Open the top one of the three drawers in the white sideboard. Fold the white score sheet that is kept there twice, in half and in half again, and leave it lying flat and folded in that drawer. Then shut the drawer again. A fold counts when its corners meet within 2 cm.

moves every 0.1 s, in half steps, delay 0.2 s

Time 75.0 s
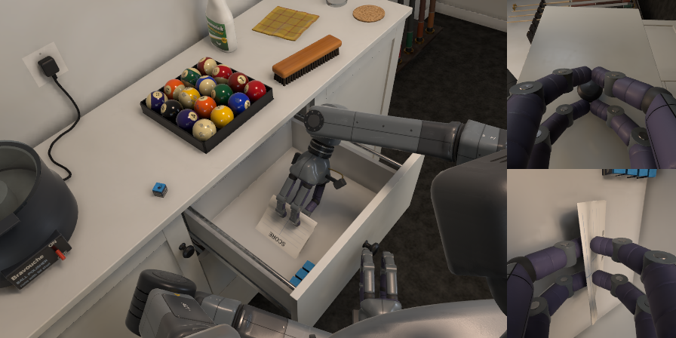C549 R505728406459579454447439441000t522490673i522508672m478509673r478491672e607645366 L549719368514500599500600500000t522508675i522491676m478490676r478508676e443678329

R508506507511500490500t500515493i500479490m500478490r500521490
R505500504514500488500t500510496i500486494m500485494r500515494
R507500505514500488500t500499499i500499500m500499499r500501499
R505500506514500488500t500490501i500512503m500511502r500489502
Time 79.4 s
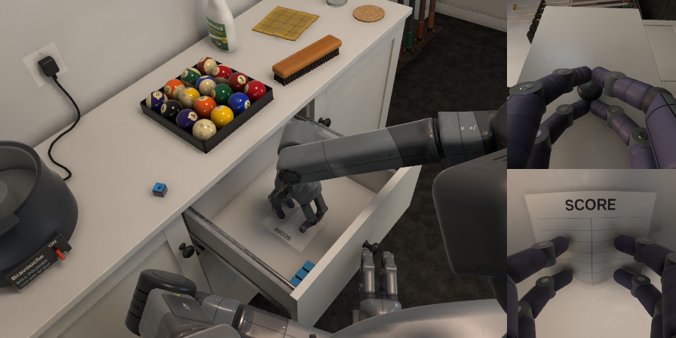C549 R508735411497600497425500566048t522467676i522534676m478536676r478467676e599627368 L549719368514500599500600500000t522508675i522491676m478490676r478508676e443678329

hold
Rm500496500
Rt500503500i500495499r500504500
Rt500506498i500490497m500492498r500508498
Rt500509497i500487496m500488497r500512497
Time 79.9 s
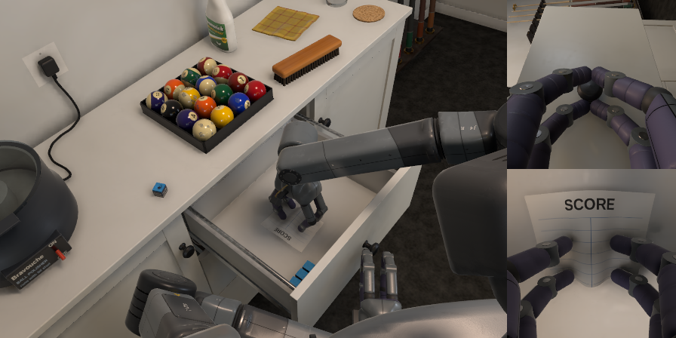C549 R508735411497600497425500566040t522471676i522530676m478533676r478469675e599627368 L549719368514500599500600500000t522508675i522491676m478490676r478508676e443678329

Rt500506498i500492498m500492498r500508498
Rt500502500i500498500m500498500r500502500
Ri500501502m500502502r500498502
Rt500499502i500502502m500503502r500497502
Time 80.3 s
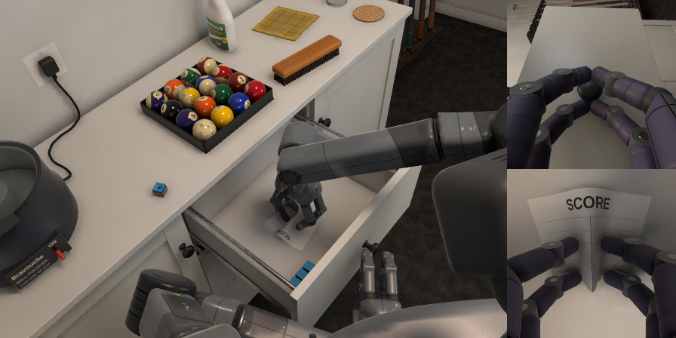C549 R508735411497600496425500566024t522478674i522520674m478524673r478478673e599628368 L549719368514500599500600500000t522508675i522491676m478490676r478508676e443678329

Rt500499501i500502501
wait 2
R502504499500500500500t500507499i500492498m500493499r500507499
R502504499502500499500t500516494i500478492m500480493r500520493
R502502499504500498500t500525489i500465483m500466485r500533484
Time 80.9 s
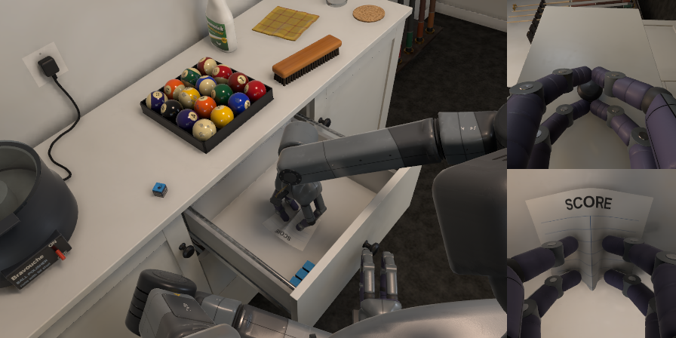C549 R508735411497600497425500566024t522478675i522521674m478524674r478478674e599627368 L549719368514500599500600500000t522508675i522491676m478490676r478508676e443678329

R503498501503502496500t500524489i500467483m500468484r500532484e491486500
R503494501503500496500i500474486m500475488e491486500
R501494502504500498500
R500496500504500498500t500520490i500472485m500474487r500526486
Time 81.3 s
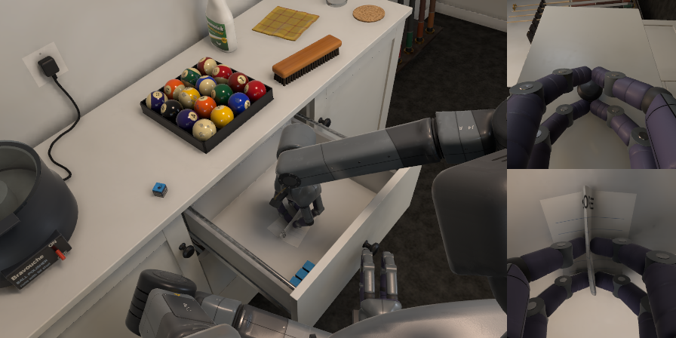C549 R508735411500600499425500566000t522489672i522507671m478510670r478492670e598625368 L549719368514500599500600500000t522508675i522491676m478490676r478508676e443678329

R502496499503500496500t500521490
R502494499503500496500i500472484m500473486r500527485
R503494501i500471483r500528485 Lt500498499
R503492501t500522489
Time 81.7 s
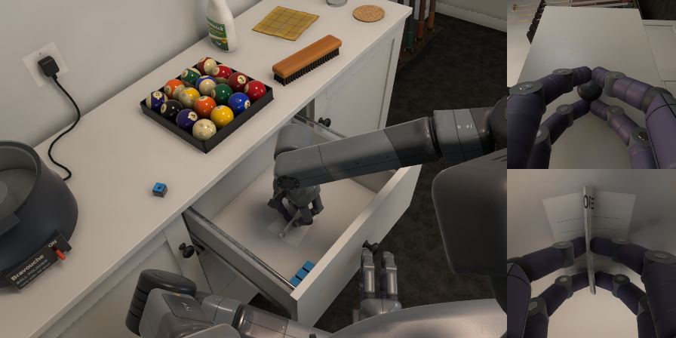C549 R508733411502600502425500566000t522489673i522508671m478510671r478491671e597624368 L549719368514500599500600500000t522508675i522491676m478490676r478508676e443678329

R503490501i500470483m500472485r500529484
R503486501
R502482499t500522488i500469482m500471484
R500480500t500523488r500529483
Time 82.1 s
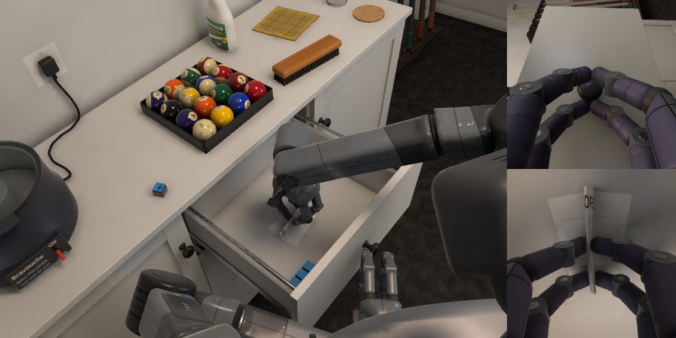C549 R508731411502600502425500566000t522490673i522508672m478510671r478491671e598623368 L549719368514500599500600500000t522508675i522491676m478490676r478508676e443678329

R501476502501498502500
R501460502500490504500
R502448499498480510500r500530483e533476499
R499458498497468520500e546486498
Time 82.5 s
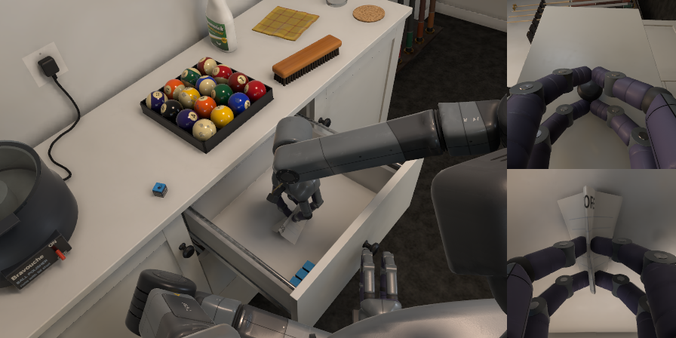C549 R507725411500600502423499564000t522490673i522508672m478510671r478491671e600620368 L549719368514500599500600500000t522508675i522491676m478490676r478508676e443678329

R495478496496456527500e551504498
R494492497497448529500
R491496496497446529500i500468482
R489496497497446529500
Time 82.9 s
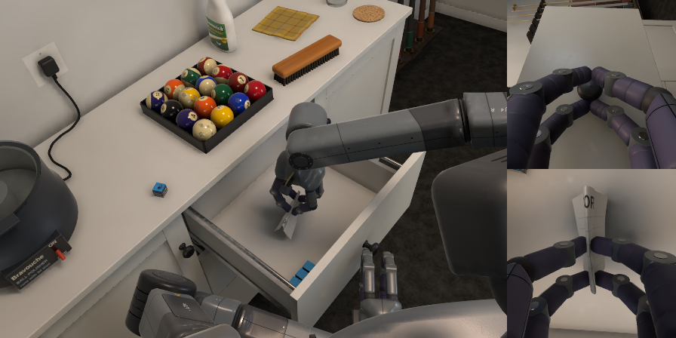C549 R506719410483599498408485537000t522490673i522508672m478510672r478492672e611620368 L549719368514500599500600500000t522508675i522491676m478490676r478508676e443678329

R489498497498448530500
R489500497496448531500t500524487i500468481m500470483e516540496
R489502497497446529500e501542497
R487506498497446529500e491548496
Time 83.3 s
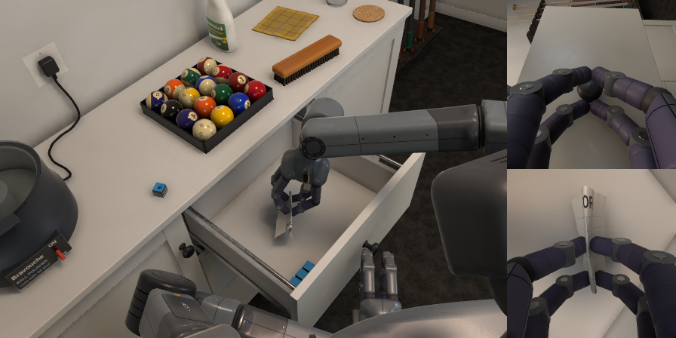C549 R502718408465593485406465500000t522489674i522507672m478510672r478492672e617629367 L549719368514500599500600500000t522508675i522491676m478490676r478508676e443678329

R486510494497446529500e482550496
R487510496498446530500e471548497
R487512496498446530500e458546497
R485512497498446530500e442542497
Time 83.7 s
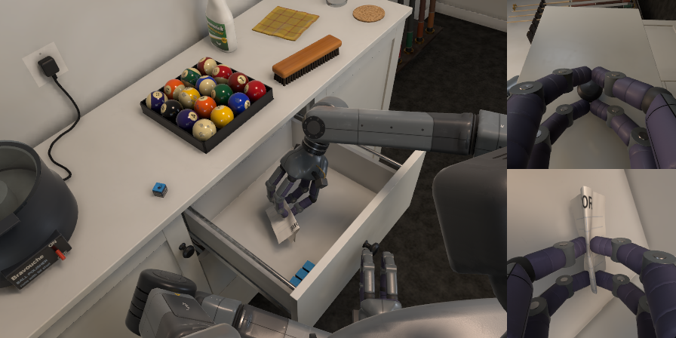C549 R498719407456583467423446466000t521489674i522507672m478510672r478492672e613639366 L549719368514500599500600500000t522508675i522491676m478490676r478507676e443678329

R485512497497450529500e432536495
R492506497498470517500
R499502498
R503498501503498501500
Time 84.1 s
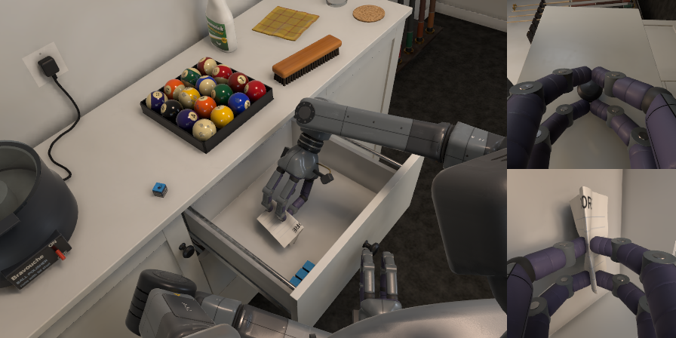C549 R495721405455574450449433446000t521489674i522507672m478510672r478492672e601646365 L549719368514500599500600500000t522508675i522491676m478490676r478507676e443678329

R503500501
R503500501500500500500
R504504503
R510518511
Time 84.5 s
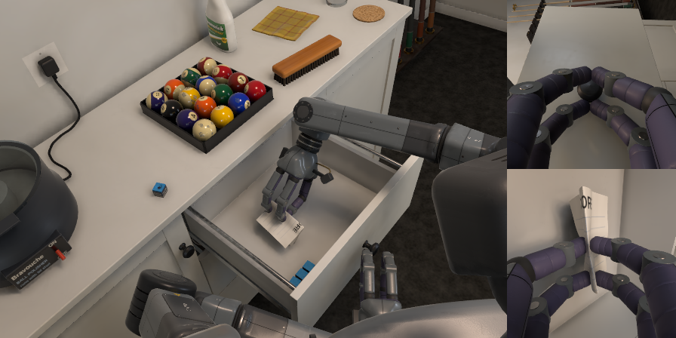C549 R495721405455574450450433445000t521489674i522507672m478510672r478492672e601646365 L549719368514500599500600500000t522508675i522491676m478490676r478507676e443678329

R518534518
R523538522
R525530526
R526526527
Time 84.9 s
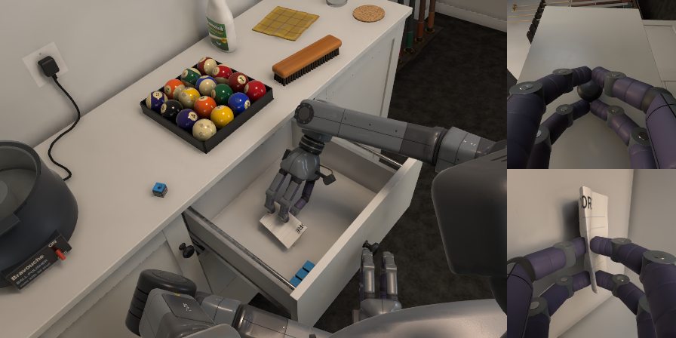C549 R498727408455574450450433445000t521489674i522507672m478510672r478492672e598649364 L549719368514500599500600500000t522508675i522491676m478490676r478507676e443678329

R524524524t501522488i500471483m500473485r500527485
R516514517504500498500t501519491i500475487m500477489r500523489
R508502507506500495500t501517492i500478488m500479490r500521490
R504496503508500494500t501512495i500485493m500485494r500514494
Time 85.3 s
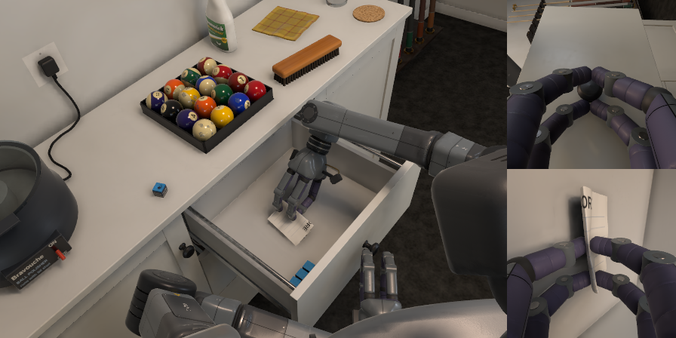C549 R502732413456575451450434445000t521489674i522507672m478510672r478492672e595650364 L549719368514500599500600500000t522508675i522491676m478490676r478507676e443678329

R505496504508500494500t501500499i500500499m500499500r500499500
R505498504508500494500t501491501i500512503m500510503r500488503e510482506
R505498504508500494500t501491502i500513504m500510504r500488504
R505496504508500494500t500486502i500518503m500515503r500484503
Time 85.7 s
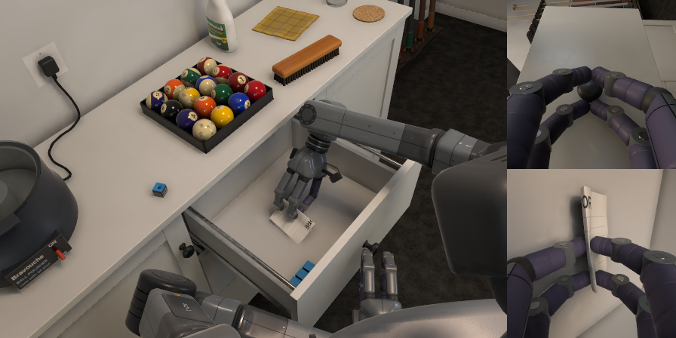C549 R503731414460580456446441440010t522484675i522513674m478514674r478486674e598648365 L549719368514500599500600500000t522508675i522491676m478490676r478507676e443678329

R505496502506500495500t500494501i500508501m500507501r500493501
R507496505506500495500t500492500i500509500m500509500r500491500
R508496507507500492500t500497500i500503500m500504500r500496500
R511492512514500488500t500494500i500506500m500507500r500493500
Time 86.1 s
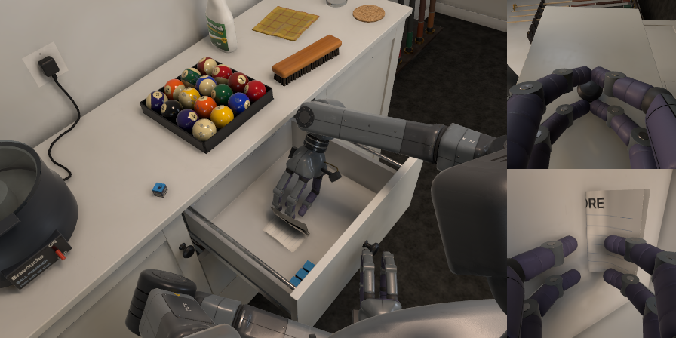C549 R504730415464584460444446438031t522475676i522525676m478525676r478475676e599645366 L549719368514500599500600500000t522508675i522491676m478490676r478507676e443678329

R518486518520500483500t500497500m500504500r500496500
R523478522524504476500t500495500i500505500m500505500r500495500
R519474519523512475500t500497500
R509464509519530472500
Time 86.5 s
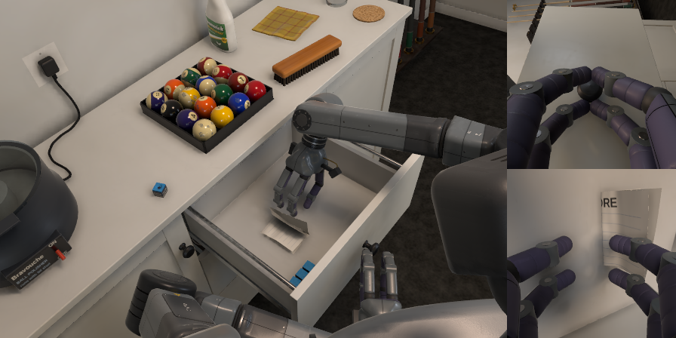C549 R507728419475593472437462432043t522469676i522531676m478531676r478469676e602639367 L549719368514500599500600500000t522508675i522491676m478490676r478507676e443678329

R500456496516548471500i500501500e502440508
R493460486511556474500i500501500
R492472480507562478500t500498500i500502500m500502500r500498500
R494486476503566485500
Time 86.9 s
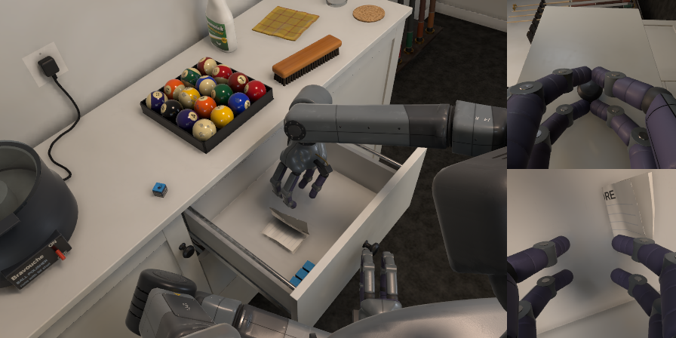C549 R508719419491599491410488458047t522467676i522533676m478533676r478467676e604628368 L549719368514500599500600500000t522508675i522491676m478490676r478507676e444678329

R496492479503568492500t500498500i500503500m500502500r500498500e503476501 Le501498506
R497496477502570495500i500502500
R495498473501572493500t500498500i500503500m500502500r500498500
R492500472501572493500i500502500r500498500
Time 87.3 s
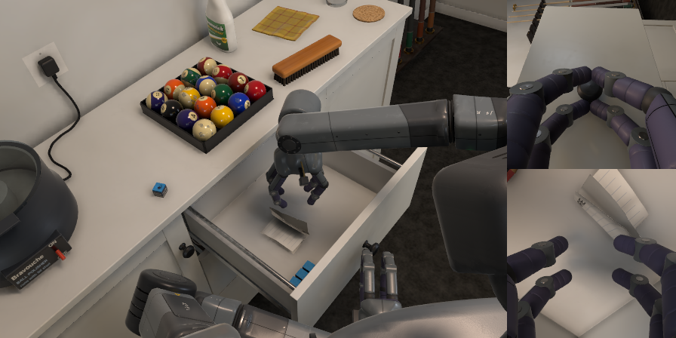C549 R507717414494600496400495502052t522465676i522536676m478535676r478465676e604623368 L549719368514500599500600500000t522508675i522491676m478490676r478507676e443678329

R492500472502570495500t500497500i500502500m500503500r500497500e491482500
R493500470502570495500
R495498473500566496500i500501500
R499498485501540497500
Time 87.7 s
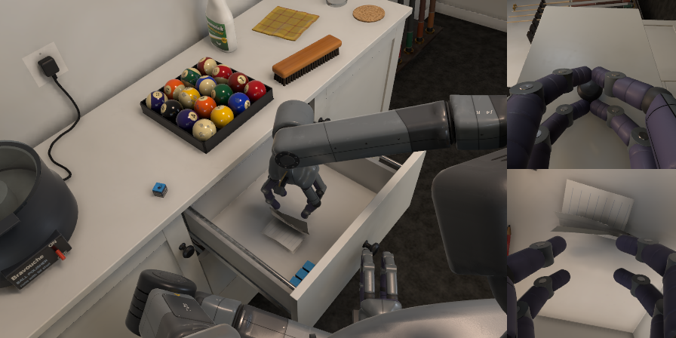C549 R505717408498600500415499552057t522462676i522538676m478538676r478462676e602620368 L549719368514500599500600500000t522508675i522491676m478490676r478507676e443678329

R500500496499514498500
hold
hold
R487508496501494502500
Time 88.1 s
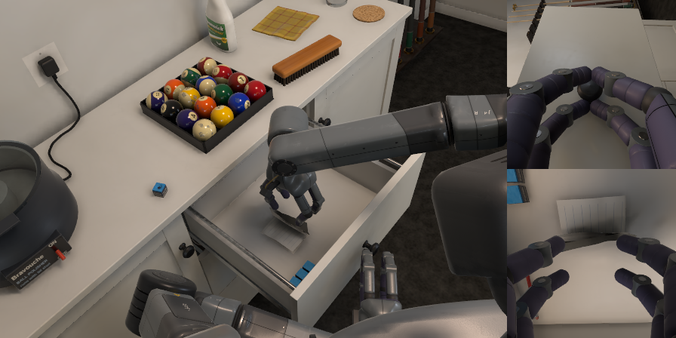C549 R504717406500600500426500567058t522461676i522538676m478538676r478462676e601619368 L549719368514500599500600500000t522508675i522491676m478490676r478508676e443678329

R472518490501492502500
R469522480500494500500
R476522476e475506500
R478520471e481502499
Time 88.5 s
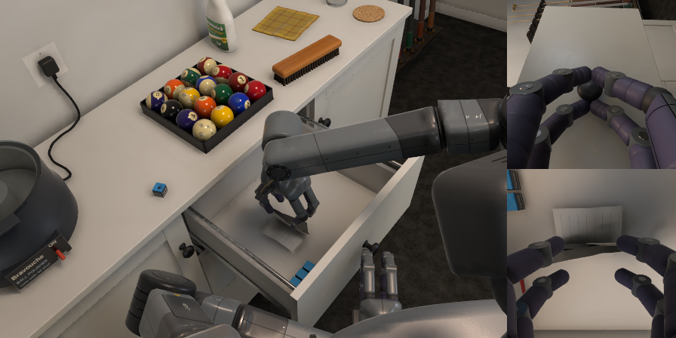C549 R499720404500600500423500564058t522461676i522538676m478538676r478462676e597622368 L549719368514500599500600500000t522508675i522491676m478490676r478507676e443678329

R477522469e481508499
R475528470e478512498
R480532474
R484534479
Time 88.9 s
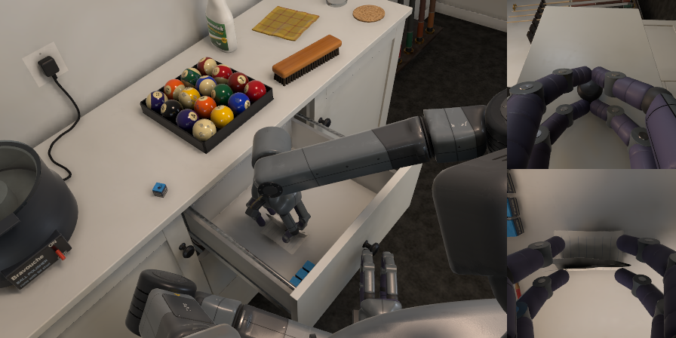C549 R494725397500600500423500564058t522461676i522538676m478538676r478462676e593623368 L549719368514500599500600500000t522508675i522491676m478490676r478508676e443678329

R489536483
R493534490
R498528496
R512516510
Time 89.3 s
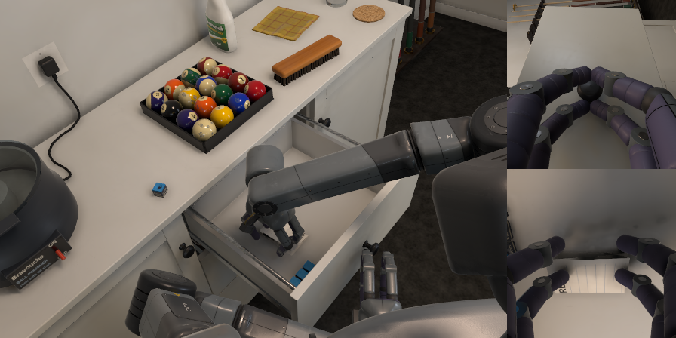C549 R491733393500600500423500564058t522461676i522538676m478538676r478462676e589628367 L549719368514500599500600500000t522508675i522491676m478490676r478507676e443678329

R525506526
R540502542
R550502553e527496504
R557502561498502501500e533496503
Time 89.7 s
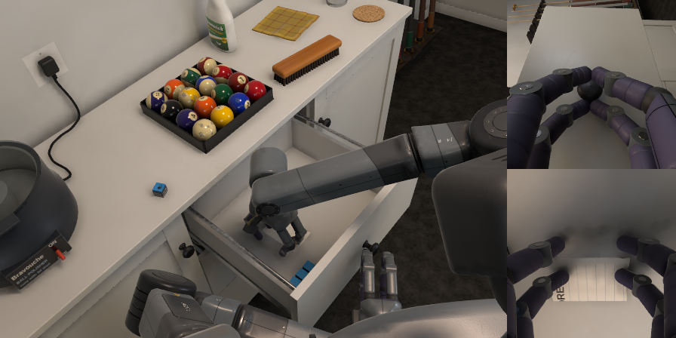C549 R495735398500600500423500564058t522461676i522538676m478538676r478462676e592629368 L549719368514500599500600500000t522508675i522491676m478490676r478507676e443678329

R558502564e530500502
R559502566500504500500e528502501
R558502564e525502500
R557502562e521504501
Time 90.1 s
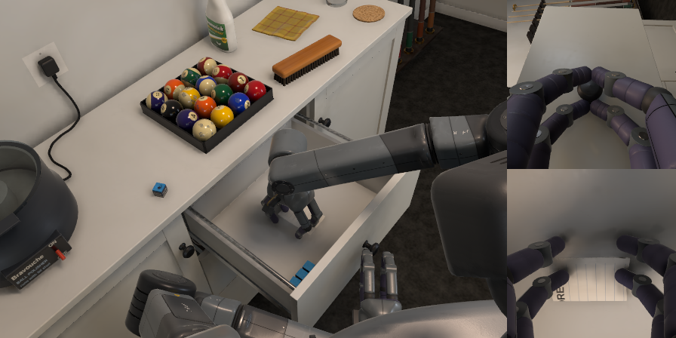C549 R507735411500600500424500565058t522461676i522538676m478538676r478462676e598628368 L549719368514500599500600500000t522508675i522491676m478490676r478508676e443678329

R558502564500502500500e522506500
R557502562e518506500
R553502558500502500500e515508499
R547502550e511506499
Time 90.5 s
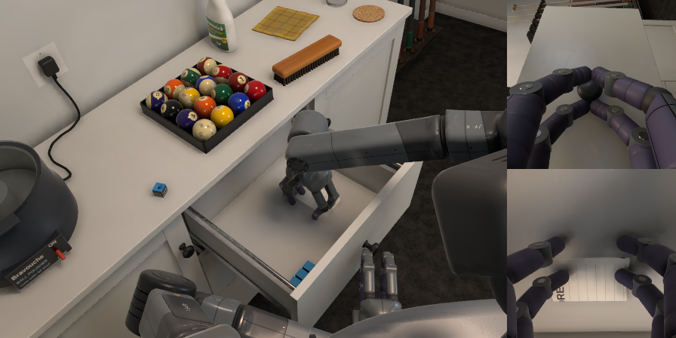C549 R519735425500600500425500566058t522461676i522538676m478538676r478462676e603629368 L549719368514500599500600500000t522508675i522491676m478490676r478507676e443679329

R536502538e506506499
R520502521
hold
hold
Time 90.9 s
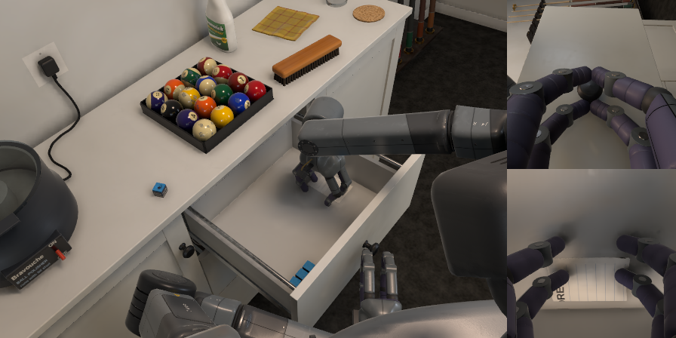C549 R526735433500600500426500567058t522461676i522538676m478538676r478462676e604630368 L549719368514500599500600500000t522508675i522491676m478490676r478507676e443678329

hold
R509502509
R516502517m500501500
R516504518
R516504517
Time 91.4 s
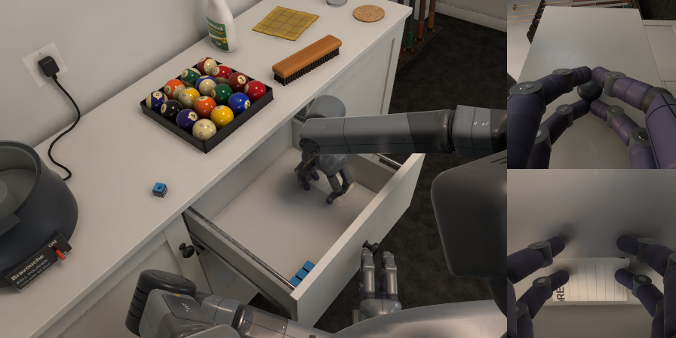C549 R528735435500600500426500567058t522461676i522538676m478538676r478462676e604631368 L549719368514500599500600500000t522508675i522491676m478490676r478507676e443678329

R515504515r500499500
R514504513500500500500
R514504513
R514504513
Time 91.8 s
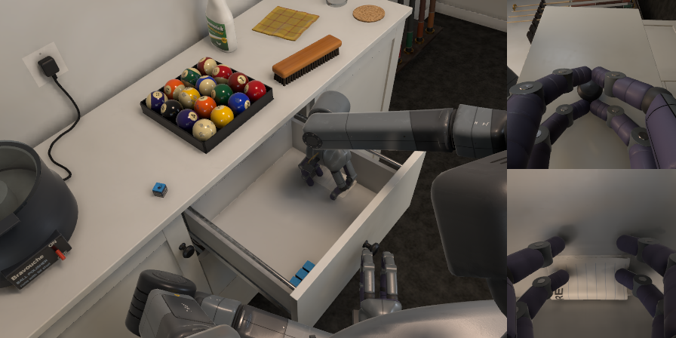C549 R530735438501600500426500567058t522461676i522538676m478539676r478462676e604631368 L549719368514500599500600500000t522508675i522491676m478490676r478507676e443678329

hold
R505504504
Ri500501500
hold
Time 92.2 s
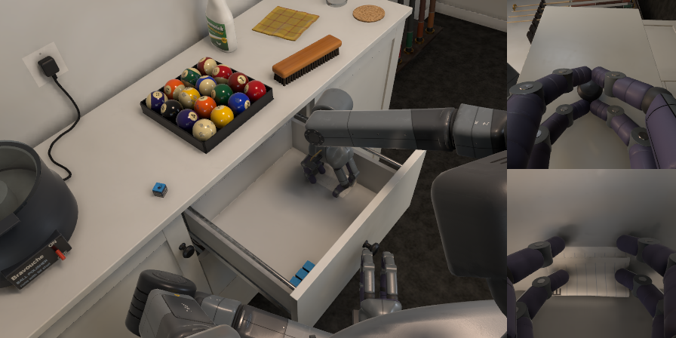C549 R532735440501600500426500567058t522461676i522538676m478538676r478461676e604632368 L549719368514500599500600500000t522508675i522491676m478490676r478507676e443678329

R503502501
hold
R503498501
R503490501e500484500
R501478502e501482502
R496462497e509476500
R495450491m500499500
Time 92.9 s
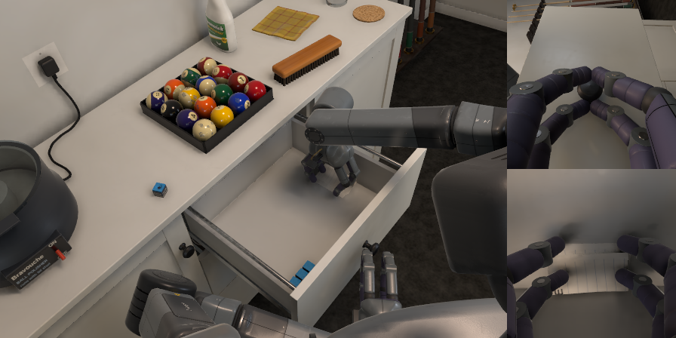C549 R532732440501600501426500567058t522461676i522539676m478539676r478461676e605629368 L549719368514500599500600500000t522508675i522491676m478490676r478507676e443678329

R494434492r500501500 Lt500497499
R492436489
R495456494
hold
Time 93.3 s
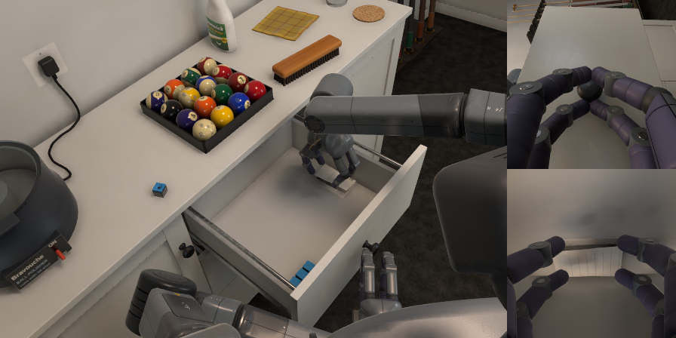C549 R530719438501600501426500567058t522461676i522539676m478538676r478461676e608623368 L549719368514500599500600500000t522507675i522491676m478490676r478507676e443678329

Lt500498499
hold
hold
hold
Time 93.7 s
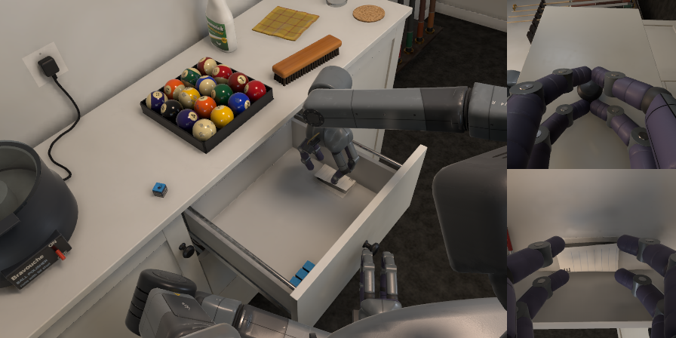C549 R530718437501600500426500567058t522461676i522539676m478538676r478462676e608622368 L549719368514500599500600500000t522508675i522491676m478490676r478507676e443678329

R498524496
R495548494e485514501
R495556494e488522499
R494546497e490520498
R497542495
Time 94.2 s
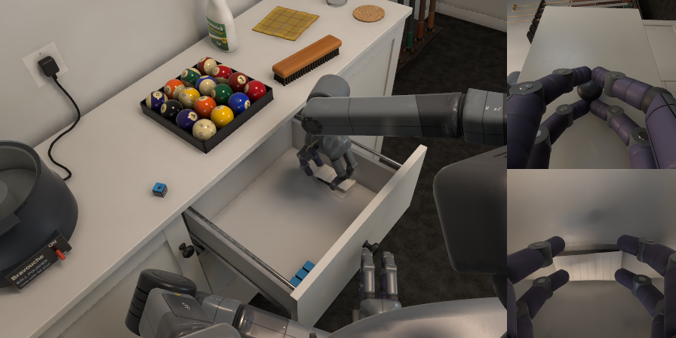C549 R528725436501600500426500567058t522461676i522539676m478538676r478462676e606625368 L549719368514500599500600500000t522508675i522491676m478490676r478507676e443678329

R500532500
R501532497
R501526502
R505514506
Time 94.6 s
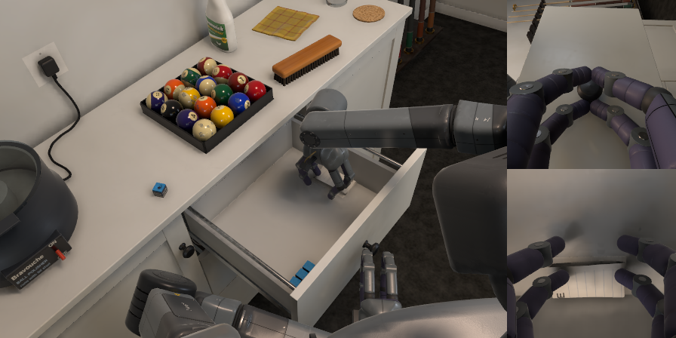C549 R528733435501600500426500567058t522461676i522539676m478538676r478462676e604630368 L549719368514500599500600500000t522508675i522491676m478490676r478507676e443678329

R512504510
R515504512m500501500
R515502515
R515502515r500499500
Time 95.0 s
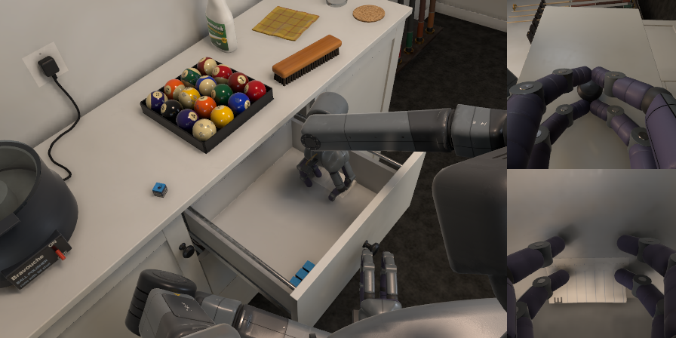C549 R529735437501600500425500567058t522461676i522539676m478538676r478462676e604631368 L549719368514500599500600500000t522508675i522491676m478490676r478507676e443678329

R515502515
R510500511
R505496504
R503488501
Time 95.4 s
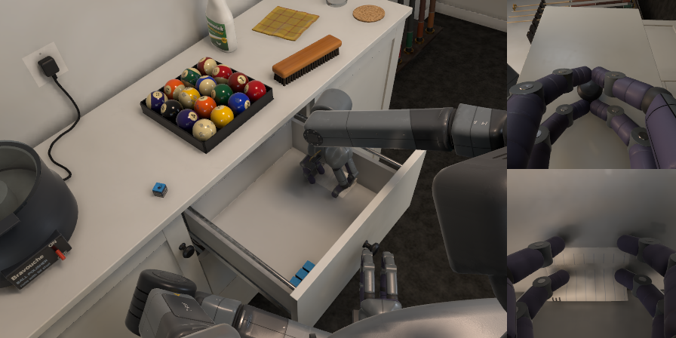C549 R531735440501600500426500567058t522461676i522539676m478538676r478462676e604631368 L549719368514500599500600500000t522508675i522491676m478490676r478507676e443678329

R503476501r500499501
R498460496
R493444490e512460501
R492428489r500501500
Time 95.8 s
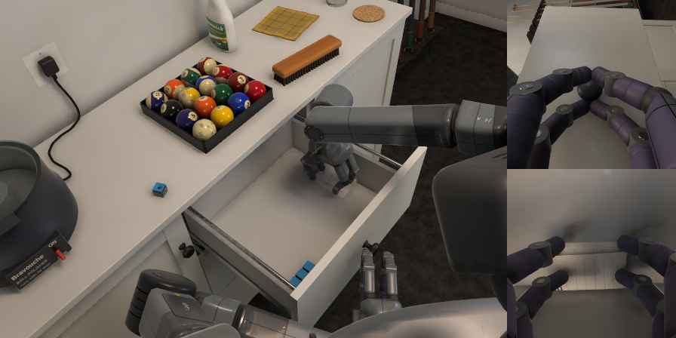C549 R531729439501600501426500567058t522461676i522539676m478539676r478461676e606629368 L549719368514500599500600500000t522508675i522491676m478490676r478507676e443678329

R493418486
R497412486
R500414487e520454494
R501446493
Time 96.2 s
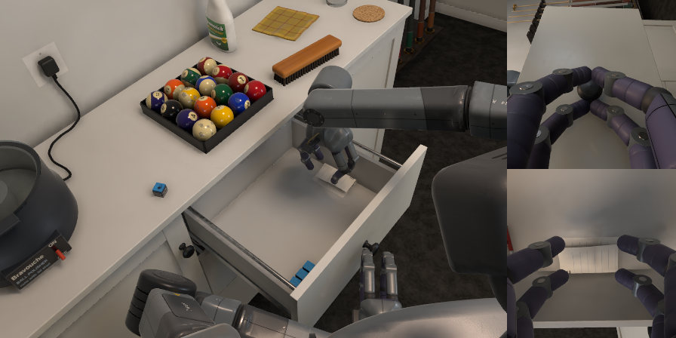C549 R529712436501600501426500567058t522461676i522539676m478539676r478461676e610619368 L549719368514500599500600500000t522508675i522491676m478490676r478507676e443678329

hold
R501502502
hold
hold
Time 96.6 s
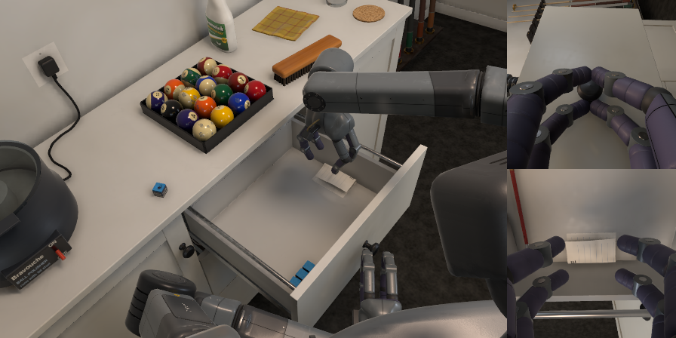C549 R529705435501600501426500567058t522461676i522539676m478539676r478461676e611615368 L549719368514500599500600500000t522508675i522491676m478490676r478507676e443679329

hold
R503460501
R503420501 L515498508
R503400501e508458494 L505498518
R503404501e503454492 L492498529
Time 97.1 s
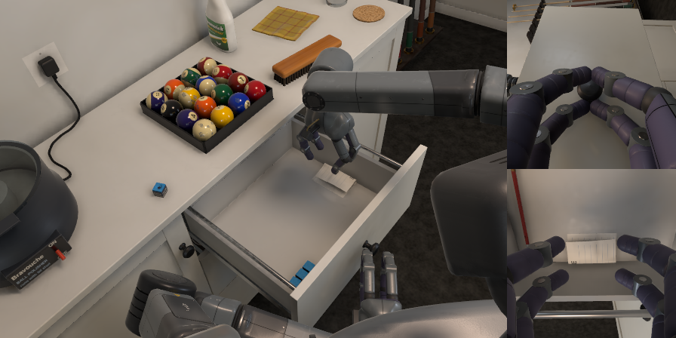C549 R529699435501600501426500567058t522461676i522539676m478539676r478461676e612612367 L549719368514500599500600500000t522508675i522491676m478490676r478507676e443679329

R505406506e499460494 L479498542
R507408510e498464492 L469498545r500495498
R512408514e496466493 L452498555
R514410522e492468493 L439498565r500496498
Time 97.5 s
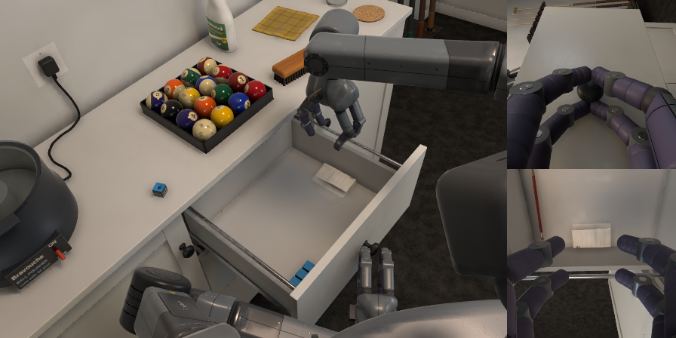C549 R530678436500600501426500567058t522461676i522539676m478539676r478461676e613603365 L547719371516500599500600500000t522508675i522491676m478492676r478506675e439674329

R524418533e488474495 L427500576m500505499
R533426541e486478494 L417500584r500496499
R541430548 L414500586m500504499
R541436548 L414500586r500497499
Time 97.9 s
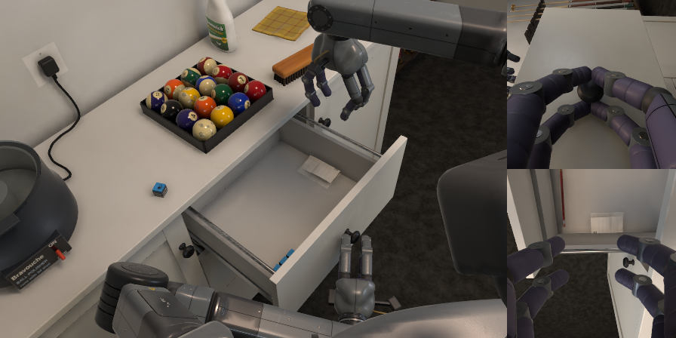C549 R535659441500600501425500567058t522461676i522539676m478539676r478461676e611597364 L535718382517500599500600500000t522508675i522491676m478492675r478507675e428665327

R526464529 L414500586e455446483
R510490511 L414498586m500504499
L412498587i500503498r500498499
R499502503 L414500586m500503499
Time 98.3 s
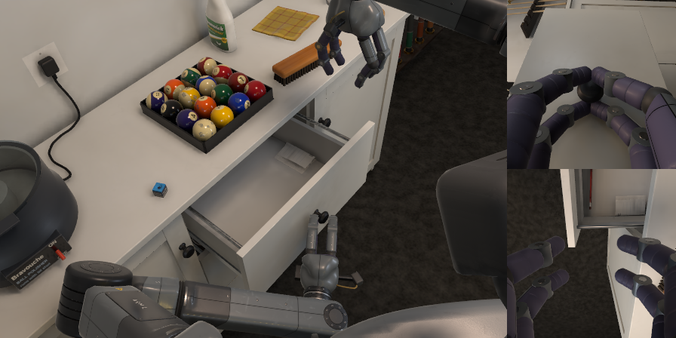C549 R541648448500600500425500567058t522461676i522539676m478539676r478461676e608595364 L518719398517500599500600500000t522508675i522491676m478492675r478507675e418655323

L413500584
L416500580e479468486
L425498573e485470492
L438498562m500503500r500499500
